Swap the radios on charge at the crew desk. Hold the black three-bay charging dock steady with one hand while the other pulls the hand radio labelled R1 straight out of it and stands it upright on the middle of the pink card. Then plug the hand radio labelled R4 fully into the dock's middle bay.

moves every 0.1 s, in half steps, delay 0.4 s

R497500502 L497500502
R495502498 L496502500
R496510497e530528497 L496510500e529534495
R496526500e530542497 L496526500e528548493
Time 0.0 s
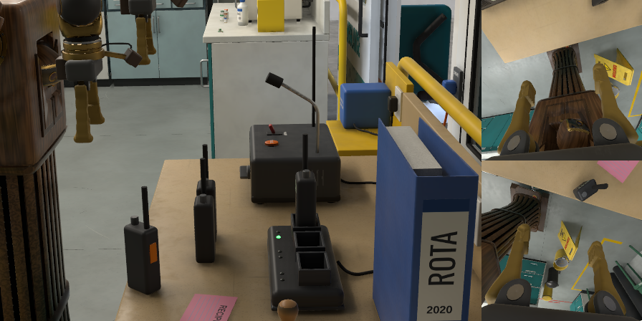C517 R434587579500600501500501400100e398484629 L449572666500600501500501400100e405488724

R497540499e530558497 L497540499e528562493
R496552500e532566496 L497552499e530570492
R497560499e535570492 L497560499e532574491
R496558500e533570493 L496560500e530574492
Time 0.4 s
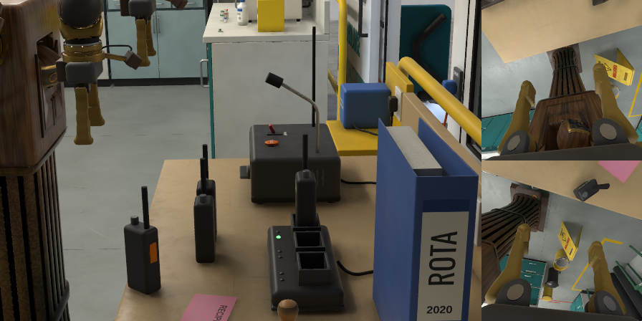C517 R434589579500600501500501400100e398486629 L449574666500600501500501400100e405490724

R496554497e532568496 L496554500e529574495
R496550497e530568500 L496550500e529572495
R496550497e530568500 L496550500e529572495
R496550500e529568498 L496550500e528572493
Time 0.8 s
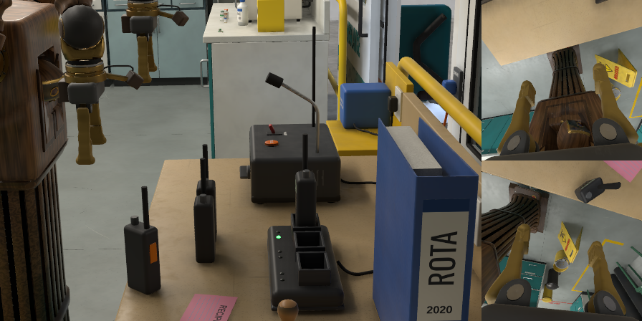C517 R434599579500600501500501400100e399495629 L449584666500600501500501400100e406499724

R496550500e529568498 L496550500e528572493
R496550500e529566498 L496550500e527572494
R497550499e529568498 L496550500e528572493
R497550499e529568498 L497550499e527572494
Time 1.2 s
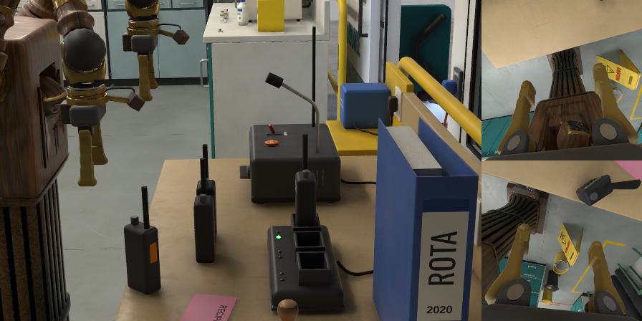C517 R434609579500600501500501400100e399504628 L449593666500600501500501400100e406508724

R497550499e530568500 L497550499e528572496
R497550499e528566500 L497550499e528572496
R496546497e526566501 L496546500e526570497
R496536497e522564506 L496536500e524568498
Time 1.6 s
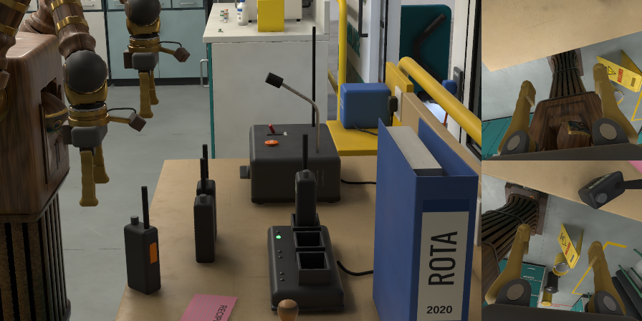C517 R434618579500600501500501400100e399513628 L449602666500600501500501400100e406517724

R495522498e522548506 L496522500e524552498
R496508500
hold
hold
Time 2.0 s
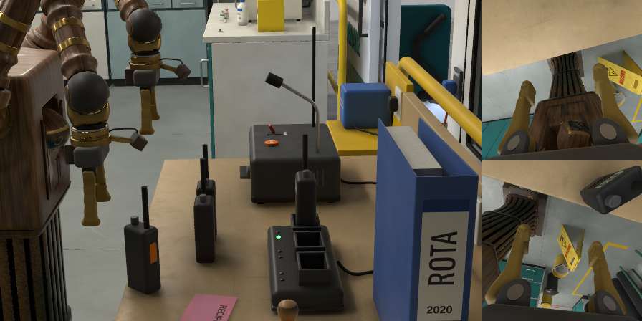C517 R434627579500600501500501400100e399522629 L449611666500600501500501400100e406526724

hold
R508482507501500497500 L511506491497506495493
R521460513500500496495 L528510480493510488481
R542434522500500491500 L549518465488518479500
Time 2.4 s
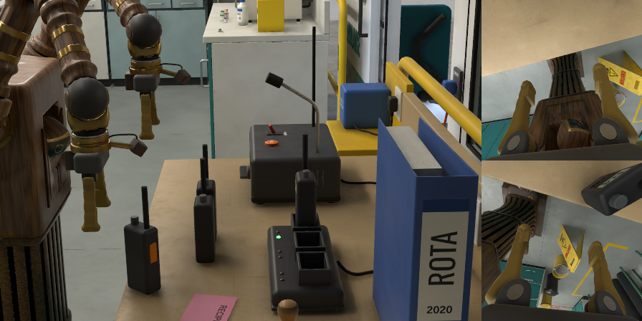C517 R434627579500600501500501400100e398524630 L449611666500600501500501400100e406528724

R557418528500500488493 L563524458487524473480
R573410532499500487500 L573528450484528468500
R583412534500500484500e518516529 L578528447481528467485
R595420534500500484500 L580528446481528467500
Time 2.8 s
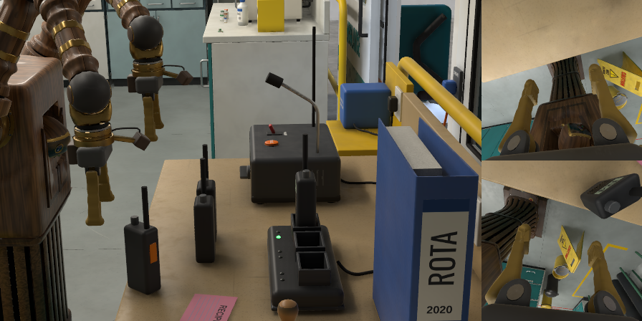C517 R437622581502600501500501400095e396524633 L453613663506600497494498400081e407529723

R604432534500500484497 L580528446481528467485
R612448531500500484500 L579528444480530465500
R619464528500500484500e565524473 L579526444482530464485
R624478525499500482500e570524454 L577526445482530464500
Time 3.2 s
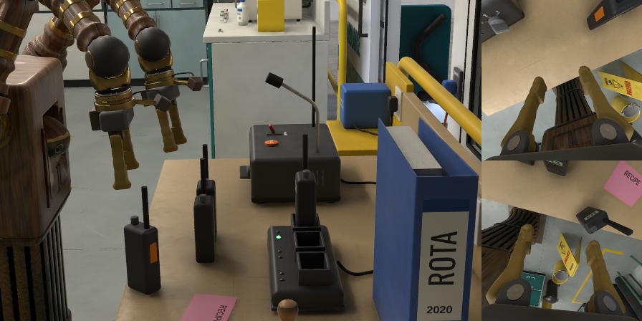C517 R451607587511599500499500400092e393524639 L467618654522596486477491403056e411533719

R626490521499500482500 L577526445482530464485
R627498518502500483500 L576526444480530465500
R627504518500500484500 L574526445480530465488
R627508518500500484500 L572526444480530465500e577600498
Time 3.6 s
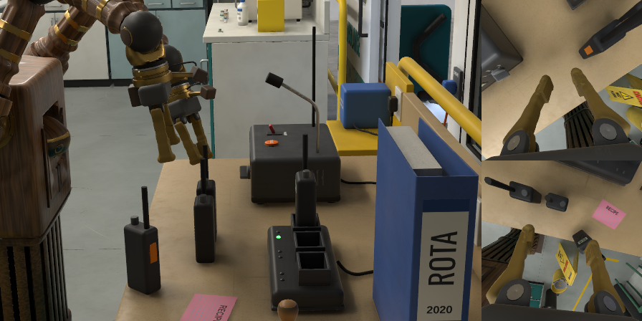C517 R472599592519598500499500400089e399526637 L481623645537588471458488410031e417539715

R625508519500500484500 L567526440481530467491e580612503
R620508518500500484500 L561524436481530467500e578622504
R612508515500500484500 L555524430481530467500e574634505
R586508511499500487500 L544522427481530467500e571648508
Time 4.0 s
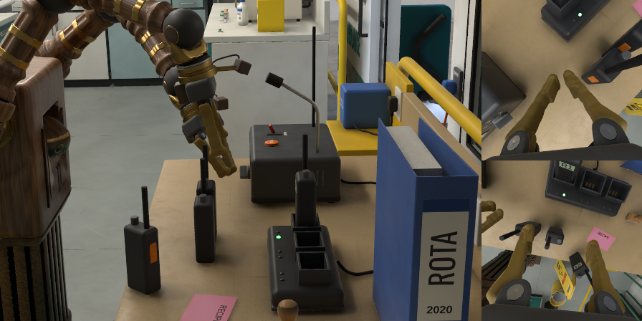C517 R497600596529596500500500400089e410532632 L497629634547575453438489422005e424548712

R561506507 L535520432482528469500e566658511
R531504503 L525514447485522474500
R512500500500500496500 L514510464488514479500
L503504480
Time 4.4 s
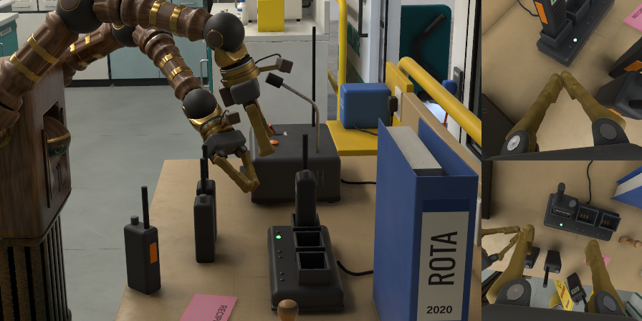C517 R515601599535594500500500400089e421541628 L506633623549562439425494434000e433564710

hold
hold
R494500501
hold
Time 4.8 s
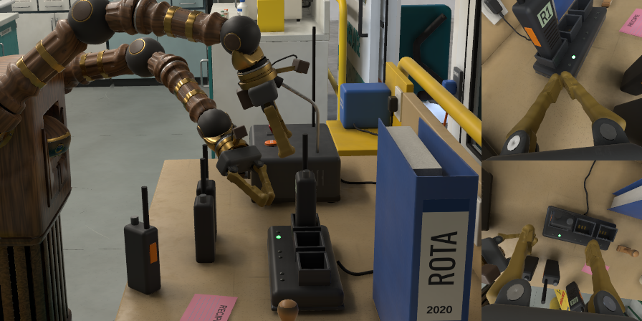C517 R520601599537593500500500400089e424543627 L512635615549552430418499442000e438579711

hold
hold
hold
R491498500 L476496502
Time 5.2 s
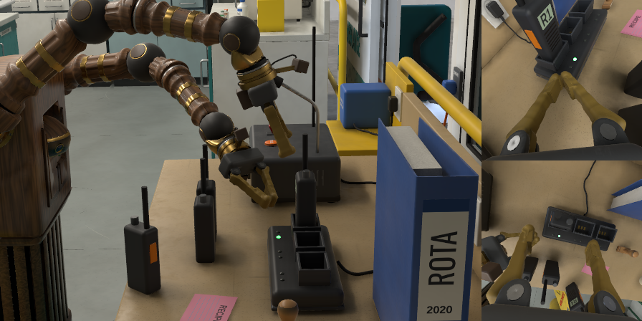C517 R520601599537593500500500400089e424543627 L513635615549551429418499443000e439580710

hold
L476494502
hold
R494498501
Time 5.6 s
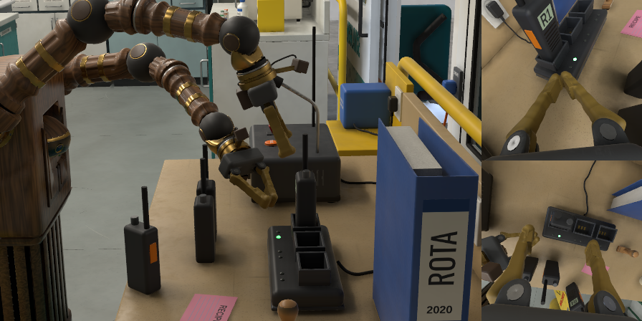C517 R520601599537593500500500400089e424543627 L513635615549551429418499443000e438580710

hold
hold
R503518501500500500496 L488506491499500498500
R513538499500500500492 L496516481
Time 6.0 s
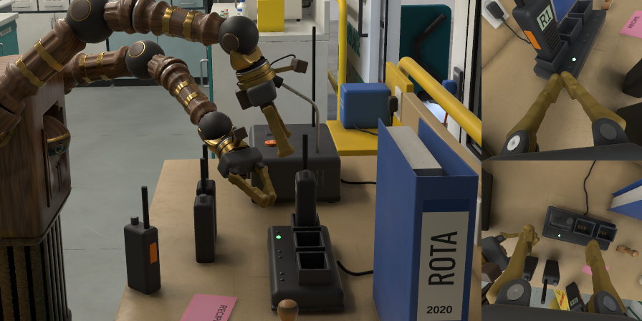C517 R519601599537593500500500400089e424543627 L512635615549551429418499443000e438578710

R525564500 L502526476499500498500
R531576499502500499497 L505530481
R528574500 L498526488
R523562501 L491522496
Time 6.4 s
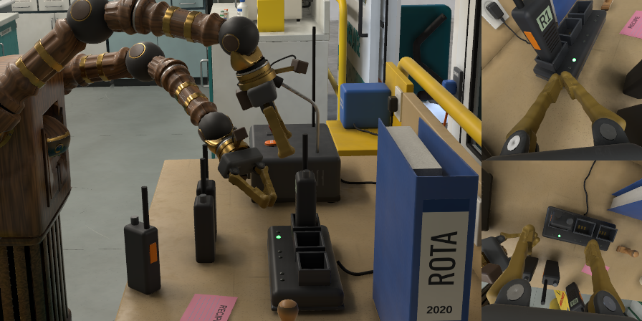C517 R520603599537593500500500400081e425544626 L513636613549551429418499443000e439583709

R516548500 L485518502
R510534501 L481514504
R503520501 L480510505
hold
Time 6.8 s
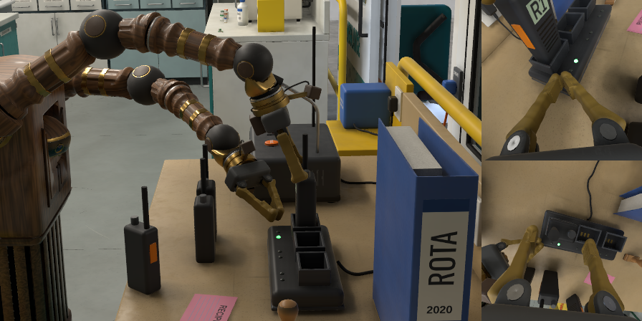C517 R526616599537593500500501400078e431552624 L516642610549551429418499443000e438594706

R497504499500502500500
R496502500500502500460
R496500500500500500460
R496500500500500500460
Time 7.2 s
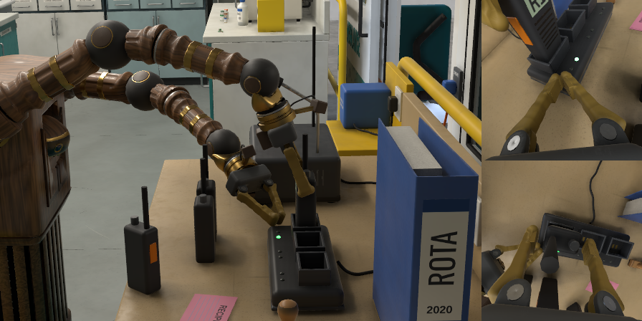C517 R528621599537593500499500400078e433555623 L516643610550549428418499443000e438596705

R496500500500500500460
R496500500500500500490
R496500500500500500490
R496496500500500500490
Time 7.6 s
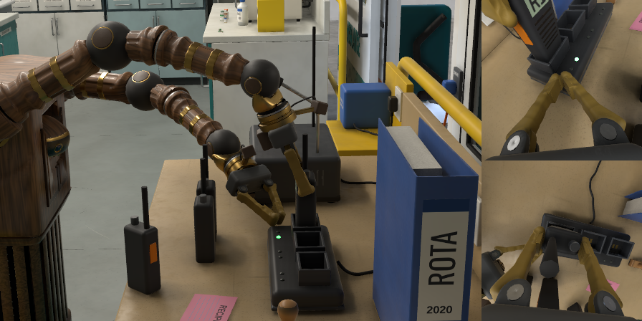C517 R528621599537593500499500400055e433556623 L516643610550549428418499443000e438596705

R496480500
R496458500
R495438498
R489428497
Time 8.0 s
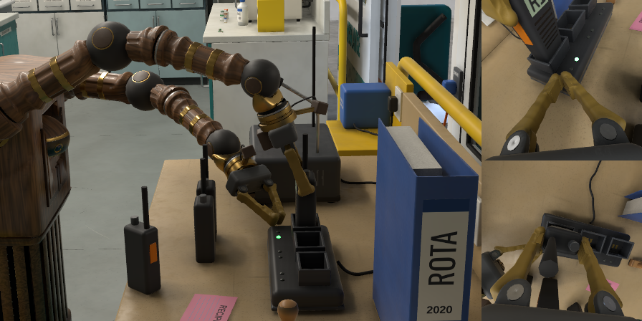C517 R529621599537593500499500400055e433556623 L516643610550549428418499443000e438596705

R479436482502510499500
R465452467502524499500e505510493
R451476449500536500500e502506503
R443494443500542500500e503506510
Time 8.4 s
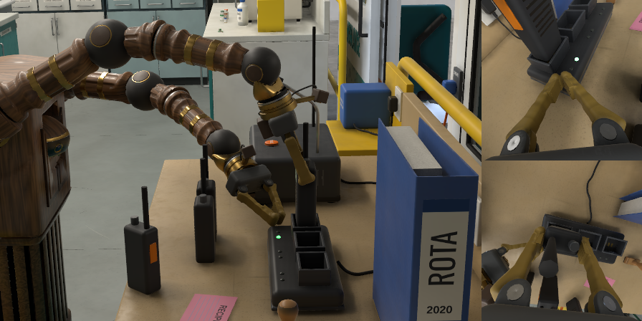C517 R528612599537593499499500400055e432554622 L516643610550549428418499443000e438596705

R439504436500544500500
R440508433500546500500
R439510431500546500500
R440510433500548500500
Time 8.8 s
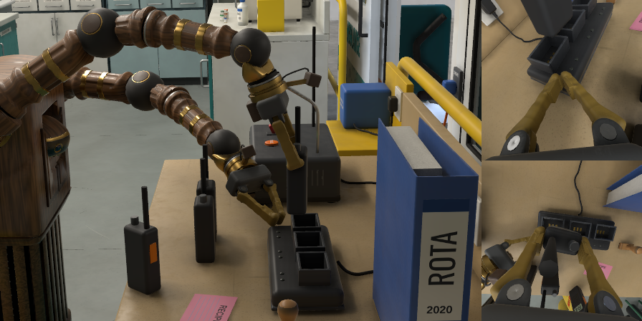C517 R521606591536593492478500402055e428548625 L516643610550549428418499443000e438596705

R439510431500548500500
R441512432500546500500
R443512431498546501500
R444514428498546501500
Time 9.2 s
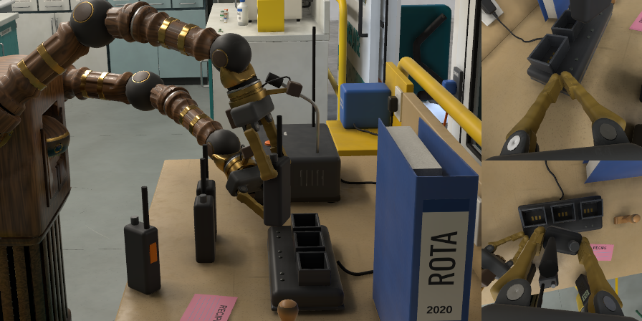C517 R510608579533593482452501412055e425545628 L516643610550549428418499443000e438596705

R445514430500546500500
R447516429500546500500
R447516426500548500500
R447516426500548500500e542550472
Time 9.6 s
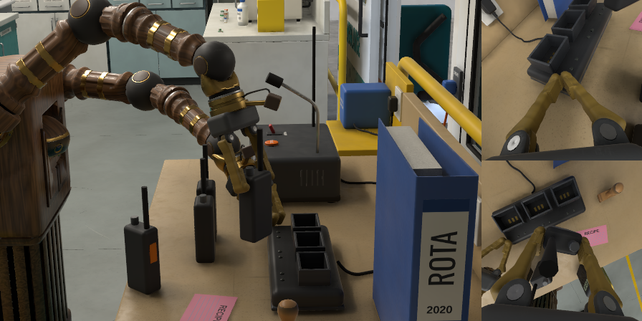C517 R501611567527593473429500429055e424544629 L516643610550549428418499443000e438596705

R448516428500546500500e540550469
R449518430500546500500
R452524431498544501500
R456530438498540501500
